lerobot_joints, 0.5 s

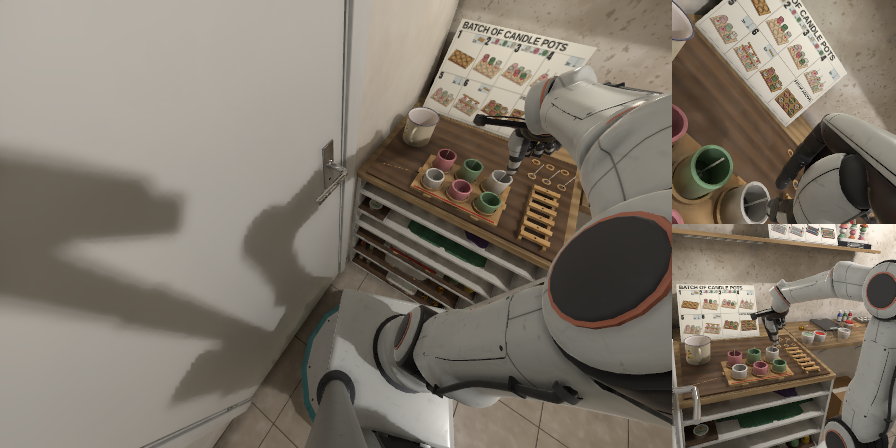R joints 17 -7 117 -41 36 14, 568 -221 125, -1 -28 -96, 92 -38 10, 3, tips 21 48 177, 22 84 179, 9 62 105, -14 57 93, -31 55 84. Torso joints 377. Camera 7 170 578, 50 11 -86, 21 -98 0
{"j1.pos": 17.2, "j2.pos": -6.6, "j3.pos": 116.9, "j4.pos": -41.2, "j5.pos": 35.6, "j6.pos": 13.7, "grip.pos": 2, "thumb_x.pos": 21.0, "thumb_y.pos": 48.4, "thumb_z.pos": 177.0, "index_x.pos": 22.4, "index_y.pos": 84.1, "index_z.pos": 178.5, "middle_x.pos": 9.0, "middle_y.pos": 61.5, "middle_z.pos": 105.3, "ring_x.pos": -13.6, "ring_y.pos": 56.8, "ring_z.pos": 93.4, "little_x.pos": -30.6, "little_y.pos": 55.3, "little_z.pos": 84.4, "t1.pos": 377.4}

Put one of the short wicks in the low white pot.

{"j1.pos": 24.2, "j2.pos": 3.7, "j3.pos": 100.7, "j4.pos": -29.8, "j5.pos": 38.8, "j6.pos": -3.9, "grip.pos": 2, "thumb_x.pos": 21.0, "thumb_y.pos": 48.9, "thumb_z.pos": 177.0, "index_x.pos": 22.2, "index_y.pos": 84.0, "index_z.pos": 178.6, "middle_x.pos": 9.0, "middle_y.pos": 61.4, "middle_z.pos": 104.8, "ring_x.pos": -13.7, "ring_y.pos": 56.8, "ring_z.pos": 93.5, "little_x.pos": -30.4, "little_y.pos": 55.3, "little_z.pos": 84.5, "t1.pos": 377.4}
